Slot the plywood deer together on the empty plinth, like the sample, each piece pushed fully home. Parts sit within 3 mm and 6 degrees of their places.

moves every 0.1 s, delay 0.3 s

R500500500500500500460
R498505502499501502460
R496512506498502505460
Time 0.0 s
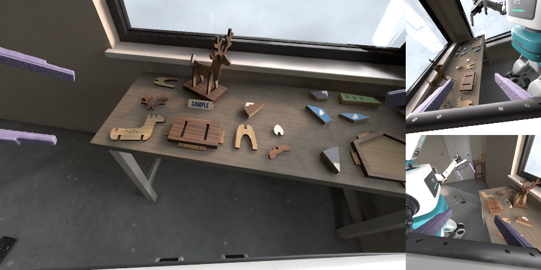C551 R572541291413547516531526591128e635555221 L436553312585549519506527404128e370563238 E498552

R493522512497504509500
R490531518495505512460
R486537524493506514480
R483541529492506515500
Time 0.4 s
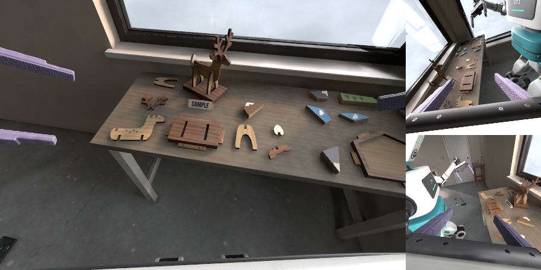C551 R570545293411543516531530590114e634556220 L436553312585549519506527404128e370563238 E498552

R480541532490504514500e503497510
R478537533489503511500e509485522
R480531530489503506500e509483528
R486524525490503501500e508480528
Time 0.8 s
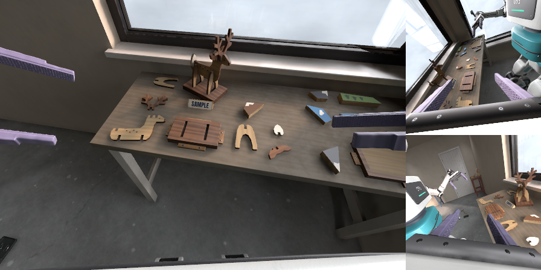C551 R563561304405524520529547583083e632562217 L436553312585549519506527404128e370563238 E498552

R490519521491503499500e506480526
R492519520490502497500e503488525
R494519520488502494500
R495519519487503492500
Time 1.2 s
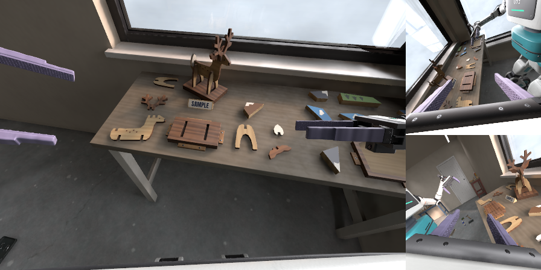C552 R556573315404520519527561575083e636554228 L436553312585549519506527404128e370563238 E498552

R494519518486503491500
R491519519484502488500
R488519521482502485500
R487520523481503481500
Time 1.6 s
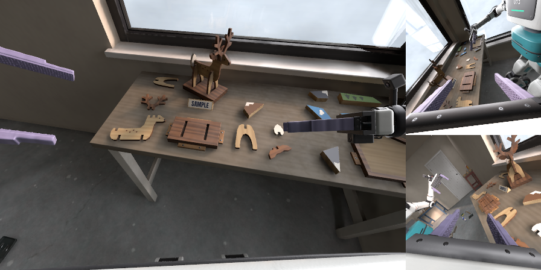C552 R553581323406530517534571562083e636552239 L436553312585549519506527404128e370563238 E498552

R486521525480505477500
R487521524479506474500
R489521522480508472500
R492521520482509469500
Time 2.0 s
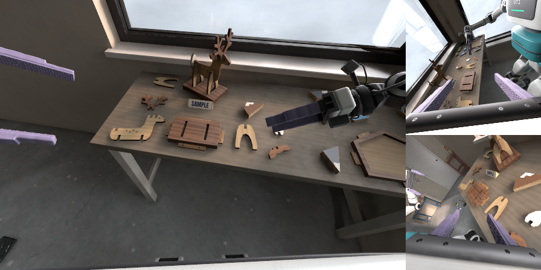C551 R547592333418557507555574538083e629560255 L436553312585549519506527404128e370563238 E498552

R493521518484510468500
R494519515488510469500
R495518513491510470500
R496514510494509475500
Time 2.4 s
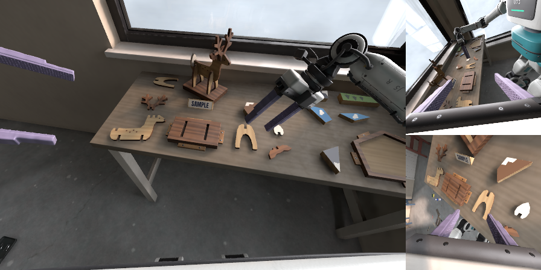C551 R542601343451587493586550510083e614559280 L436553312585549519506527404128e370563238 E498552

R496511508497508480500
R498508505499505486500
R498505503500503492500
R499503502
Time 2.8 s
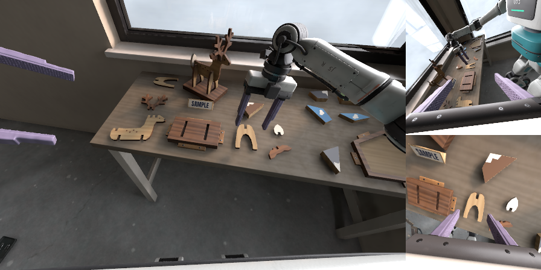C552 R540608348488598485599511492083e595553297 L436553312585549519506527404128e370563238 E498552

hold
R500501500500500500500
hold
hold
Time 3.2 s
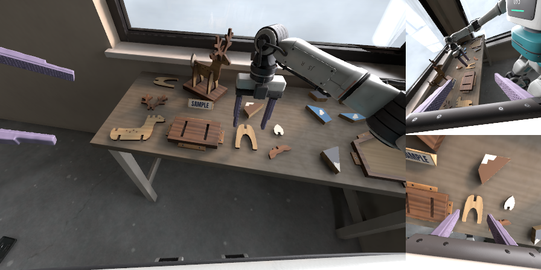C551 R540610349498599485599500488083e587552301 L436553312585549519506527404128e370563238 E498552

R500507499
R500514499
R500520499
R499522499
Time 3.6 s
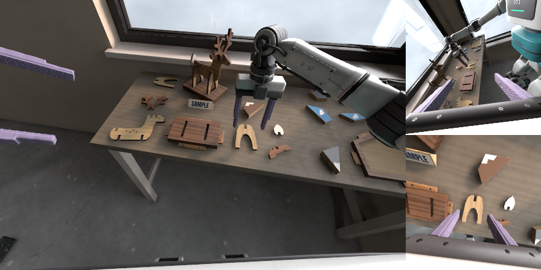C551 R540611349499599485599500488083e587552301 L436553312585549519506527404128e370563238 E498552

R499520499
R500515499
R500510499
R500505500
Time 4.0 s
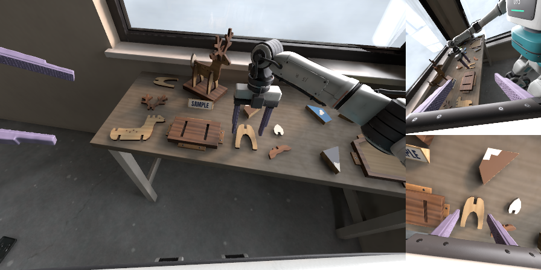C551 R540619349498599484599500488083e587555300 L436553312585549519506527404128e370563238 E498552

hold
hold
R500500500
hold
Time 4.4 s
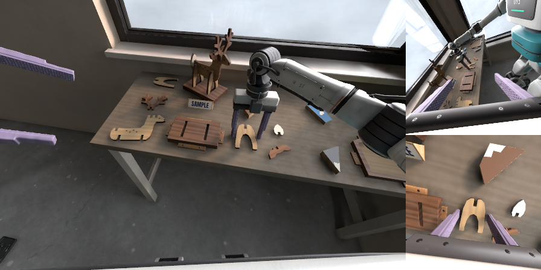C551 R540623348498599484599500488083e587557299 L436553312585549519506527404128e370563238 E498552

R500500500500500501473
hold
hold
hold
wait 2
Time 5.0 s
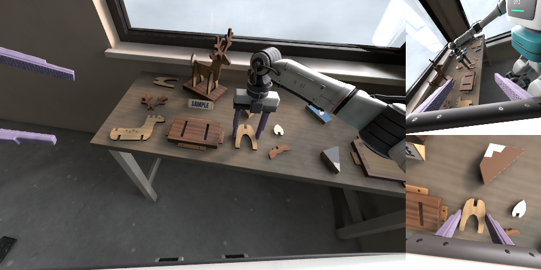C551 R539623348498599485599501488069e587557299 L436553312585549519506527404128e370563238 E498552

R500491500
R500481500500499500500
R497472502503493504500
R492469504507487510500
R486472506511481516500
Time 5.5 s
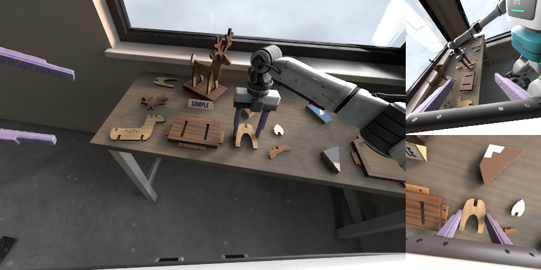C552 R539622348498599484599501488069e587557299 L436553312585549519506527404128e370563238 E498552

R481478506513477519500
R478482506515475519500
R476484506516475520500
R476484504517476520500
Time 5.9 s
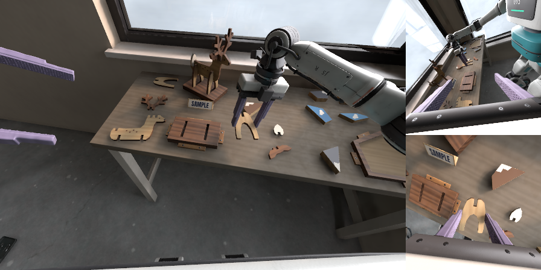C551 R535608350483598495598518513069e594553298 L436553312585549519506527404128e370563238 E498552

R476484502518477520500
R476485500519478520500
R476486499519479520500
R476488498520480520500
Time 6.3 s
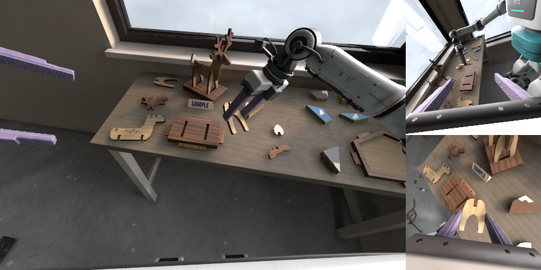C552 R524601352454588507577536553069e602557292 L436553312585549519506527404128e370563238 E498552

R476491497522482519500
R476495497523485519500
R476498497523487518500
R478502498522489516500
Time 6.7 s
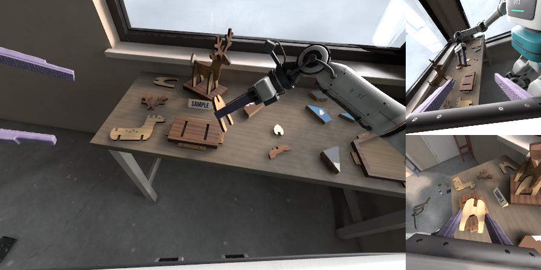C551 R515596352430570511548535581069e606565285 L436553312585549519506527404128e370563238 E498552

R482506498519492514500
R487512498514496511500
R493516499510498507500
R497514500
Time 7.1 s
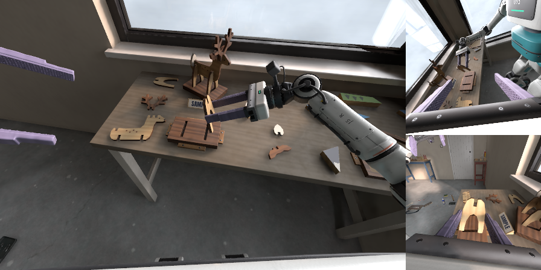C552 R504595351410541515521511597069e604577278 L436553312585549519506527404128e370563238 E498552

R499510500
R500505500
hold
hold
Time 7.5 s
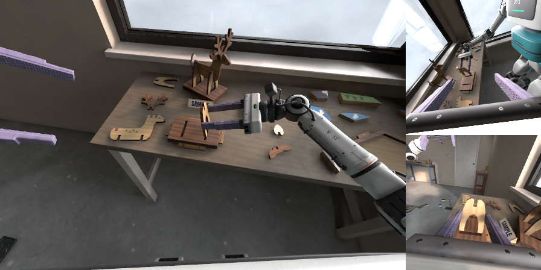C552 R501601350406531517518501598069e600585273 L436553312585549519506527404128e370563238 E498552

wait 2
R500504500
R500507500
R499506499500499501500
R500503500
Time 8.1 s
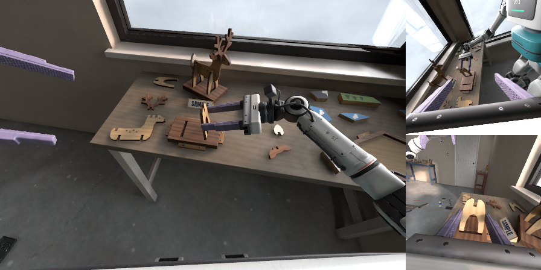C551 R501602350406531516518501598069e600585273 L436553312585549519506527404128e370563238 E498552

R500502500
R499501500
R497500500
R497500501
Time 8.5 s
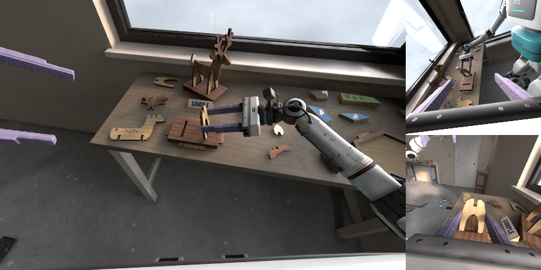C552 R501604350406530516517501599069e599586273 L436553312585549519506527404128e370563238 E498552

R499501501501499500500
hold
R500502500500501501500
R501503500501503502500
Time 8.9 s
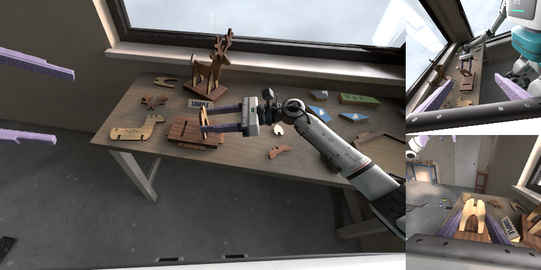C551 R500604350406530516517501599069e598586273 L436553312585549519506527404128e370563238 E498552

R502503499501502503500
R503505499500500503500
R503506500500499503500
R503507499501498504500
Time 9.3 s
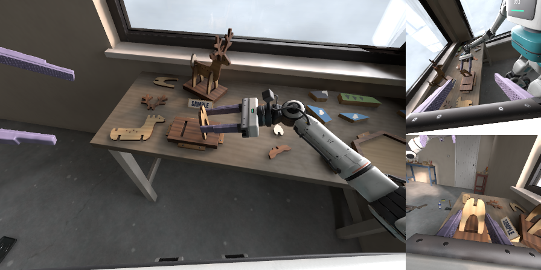C551 R500604350406528517518500598069e598587272 L436553312585549519506527404128e370563238 E498552

R504507499501499504500
R504508499500500502500
R503508499500500500500
hold
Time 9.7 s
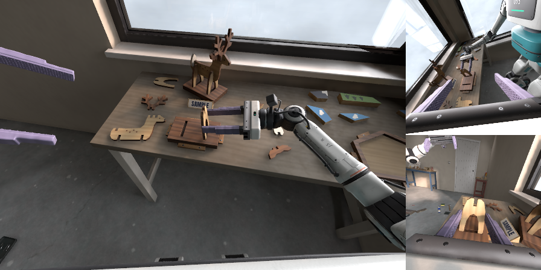C551 R501604350403520516517500599069e596590270 L436553312585549519506527404128e370563238 E498552

hold
R501508500
hold
R500509500499499496500
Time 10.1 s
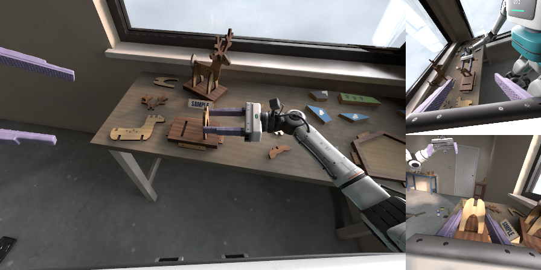C551 R502604350403516517517500599069e595591269 L436553312585549519506527404128e370563238 E498552

R499509500499497495500
hold
hold
R501509499499502497500
R500509499499505497500
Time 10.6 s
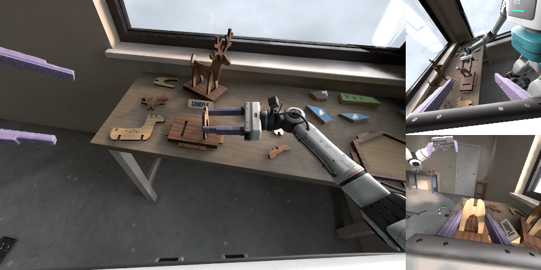C551 R502604350403518515515500599069e595590270 L436553312585549519506527404128e370563238 E498552

hold
R501508500499502498500
R501508500499500498500
R501508500499498498500
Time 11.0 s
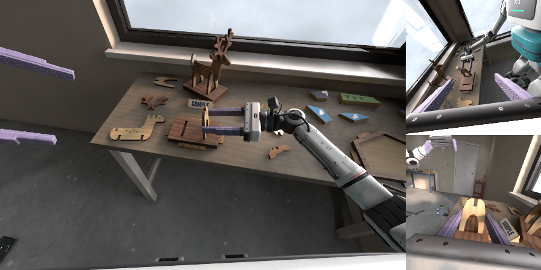C551 R502605350403519518519499598069e596591269 L436553312585549519506527404128e370563238 E498552

hold
hold
hold
R503512498500499502500
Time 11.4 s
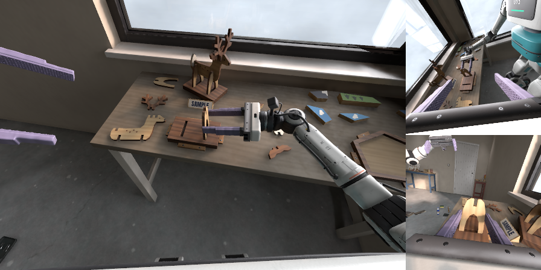C551 R502605350403519517518500598069e596591269 L436553312585549519506527404128e370563238 E498552

R504516498501499506500
R503521497
R502522497499499497500
R501518498
R501514498
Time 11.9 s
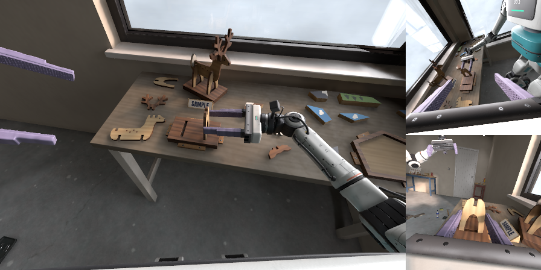C551 R502605350402512517517499598069e594593268 L436553312585549519506527404128e370563238 E498552

R501510498499500497500
R501506499499500498500
R501505499
hold
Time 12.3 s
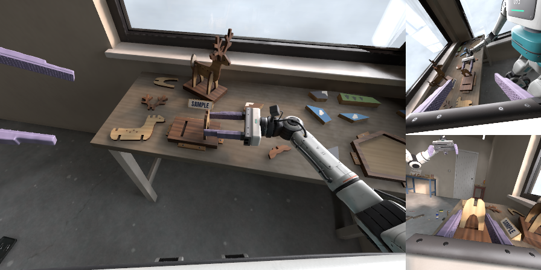C551 R503607350402511517517499599069e593593268 L436553312585549519506527404128e370563238 E498552

R501505499499500499500
hold
R501505499499500499514
R500503499
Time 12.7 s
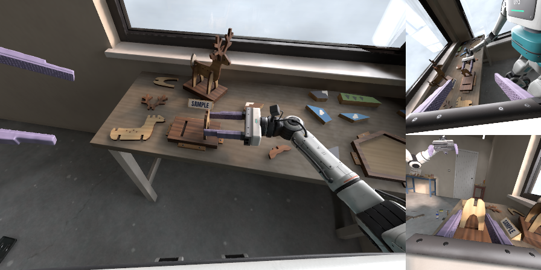C551 R503607350402511517517499598069e593593268 L436553312585549519506527404128e370563238 E498552

R500501500500500500500
R500500500
hold
hold
hold
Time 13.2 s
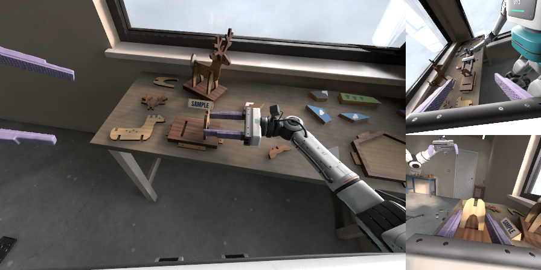C551 R503607350402511517517499598072e593593267 L436553312585549519506527404128e370563238 E498552

hold
hold
R510499498
R521498494499500499500
R529495485498500495500
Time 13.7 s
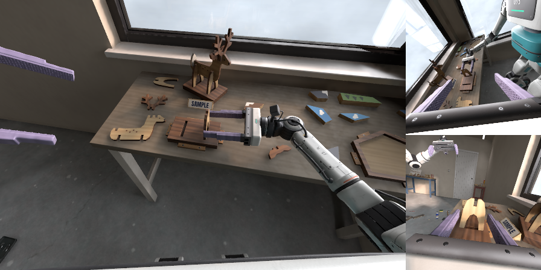C551 R503607350402511517517499598083e593593267 L436553312585549519506527404128e370563238 E498552

R531491476498501491500
R526488461497501486500
R518486449496500483500e549466471
R512485446496500483500e545460474
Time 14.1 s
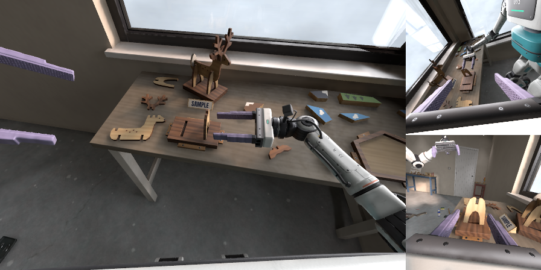C552 R512606345403517518518500598083e600591264 L436553312585549519506527404128e370563238 E498552

R509485449497501485500e538457478
R507489457497501488500
R505491467498500491500
R503494478499500494500
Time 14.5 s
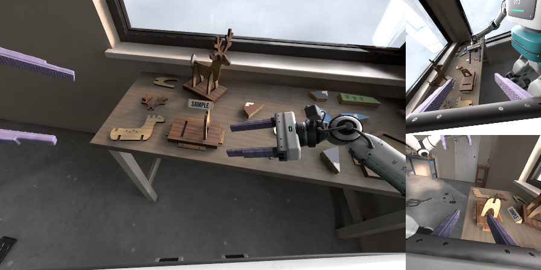C551 R520600324411541518520501598083e621577251 L436553312585549519506527404128e370563238 E498552

R502496487499500497500
hold
R500500499500499500500
hold
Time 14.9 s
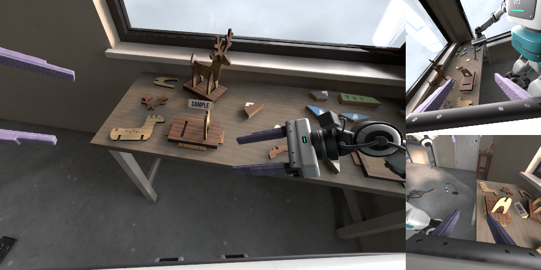C551 R522597312417552519522500598083e631562246 L436553312585549519506527404128e370563238 E498552

hold
R500499500
R500495500e500495500 L500495500e500495500
R500488500e500487500 L500488500e500488500
R500481500e500481500 L500481500e500481500
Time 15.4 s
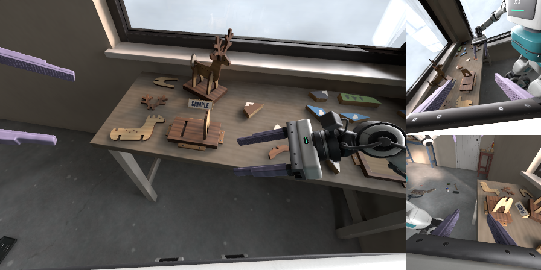C551 R523596310417553518521500598083e632561245 L436553312585549519506527404128e370563238 E498552

R500476500e500478501 L500476500e499477501
R500475500e501478501 L500475500e499477501
R500478500e500480500 L500478500e500479501
R500479500e500479500 L500479500e500479500
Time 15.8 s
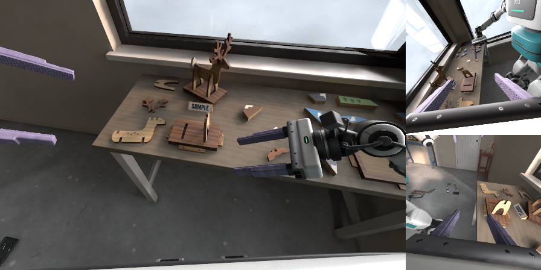C552 R523596311417553518521500598083e632561245 L436553312585549519506527404128e370563238 E498552

R500480500e500479500 L500480500e500480500
R500484500e500482500 L500484500e501483499
R500492500e499488499 L500492500e501489498
hold
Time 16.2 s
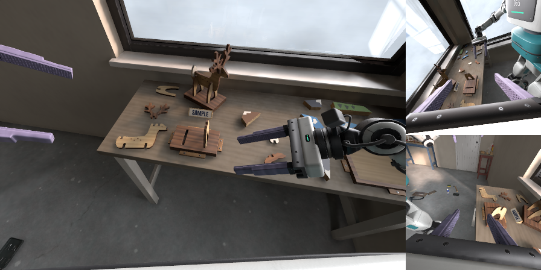C551 R523594310417553518521500598083e632561245 L436551312585549519506527404128e369562238 E498552

L500500500
hold
hold
hold
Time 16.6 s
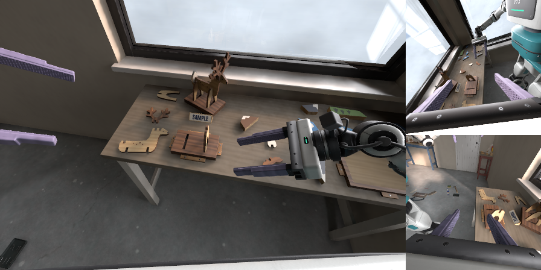C551 R523596311417553518521500598083e632561245 L436553312585549519506527404128e370563238 E498552

B501500496
B504500487
B509500474
L501500501 B513500462
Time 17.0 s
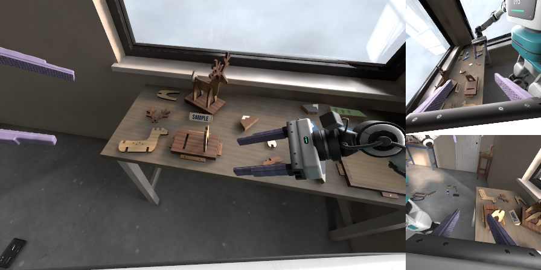C551 R523596311417553518521500598083e632561245 L436553312585549519506527404128e370563238 E498552

B516499452
R501500500 L501500501 B519499444
B521499436
B523498430
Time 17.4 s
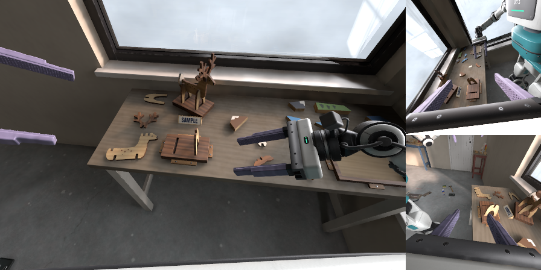C551 R523596310417553518521500598083e631561247 L436553312585549519506527404128e369563234 E498552

B524498426
R501500500500501500500 B525498424
B525498425
L500500500 B524499427
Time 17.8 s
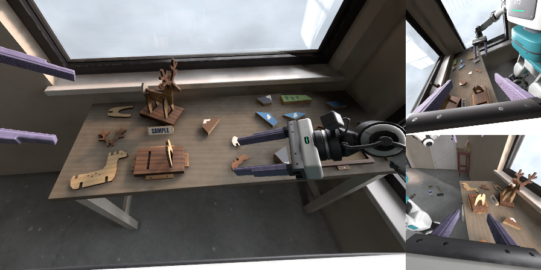C551 R523596310417553518521500598083e631561247 L436553312585549519506527404128e369563233 E498552

B522499431
B521499437
B518499445
B515499454
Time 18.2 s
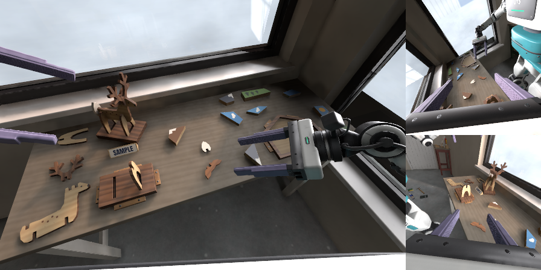C552 R523596310417553519522500597083e631560247 L436553312585549519506527404128e369563233 E498552

R499500499 B512499464
R499500499500499500500 B508500476
R499500500 L499500499 B504500488
hold
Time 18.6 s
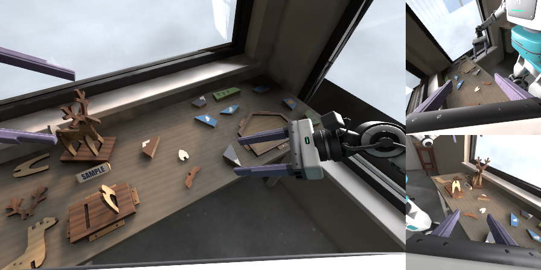C552 R523596310417553519522500597083e632560246 L436553312585549519506527404128e369563236 E498552

hold
hold
hold
E503500
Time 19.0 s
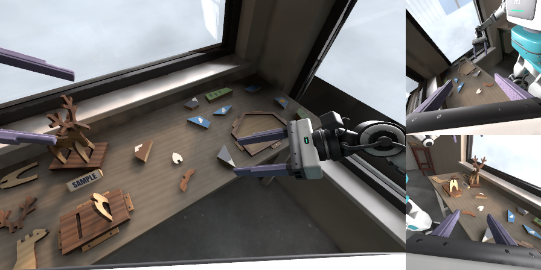C551 R523596310417553518521500598083e632561245 L436553312585549519506527404128e370563238 E498552

E521497
E552492
E585487
E607483
E611483
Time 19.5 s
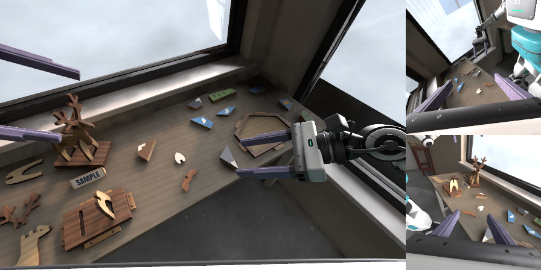C551 R526596309418553522526500597083e632561239 L439553314586549515501527404128e370563244 E500551

E595485
E563490
hold
hold
